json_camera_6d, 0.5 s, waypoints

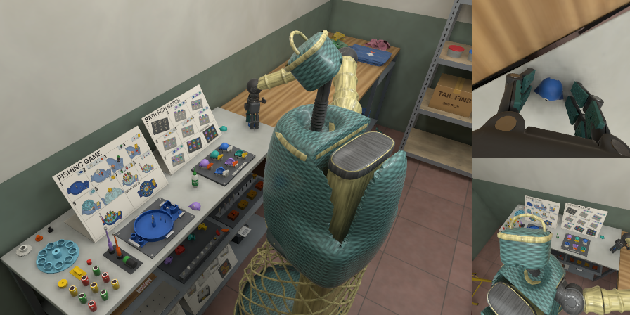R 92 -199 2097, -3 79 61, 25 60 -76, 68. Camera 1137, 3 -79 -61
{"arm": {"position": [0.092, -0.199, 2.097], "rotation": [0.969, -0.128, 0.213, 0.247, 0.596, -0.764], "gripper": 0.068}}

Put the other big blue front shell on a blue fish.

{"arm": {"position": [0.092, -0.198, 2.097], "rotation": [0.969, -0.127, 0.213, 0.247, 0.597, -0.764], "gripper": 0.052}}
